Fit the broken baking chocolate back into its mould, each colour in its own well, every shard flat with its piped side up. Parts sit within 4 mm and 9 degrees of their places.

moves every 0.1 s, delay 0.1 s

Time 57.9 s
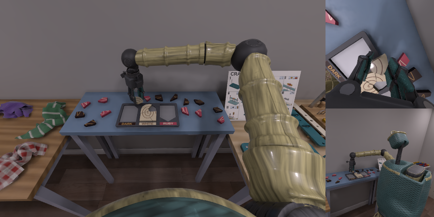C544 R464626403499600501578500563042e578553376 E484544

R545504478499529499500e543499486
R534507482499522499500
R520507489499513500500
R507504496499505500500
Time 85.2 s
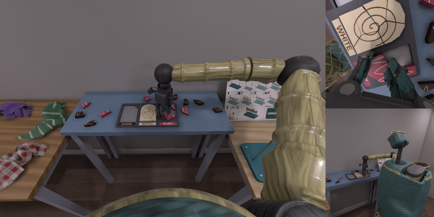C544 R500632381500600500558500581042e618562361 E484544

hold
hold
hold
R499500500500500500510
R499500500500500500506
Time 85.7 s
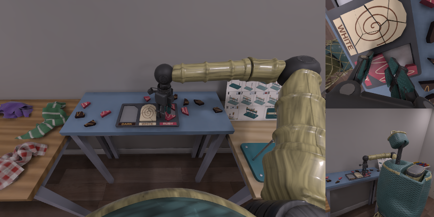C544 R500632380500600500558500581042e618562361 E484544

hold
hold
hold
hold
R500493500
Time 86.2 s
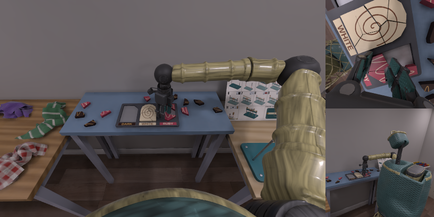C544 R500632380500600500558500581049e618562361 E484544

R499487500500500500514
R494487501
R485491502e488497507
R468495506500502500500e471498516
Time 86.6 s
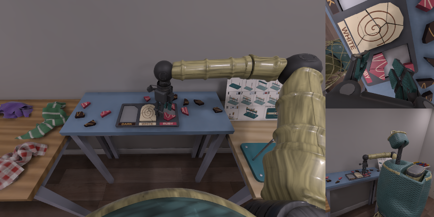C544 R499628381500600500558500581063e617560361 E484544

R451498510500503500500e453497524
R441500512500503500500e443496526
R438500512500503500500e439497524
R438499512501503500500e439496520
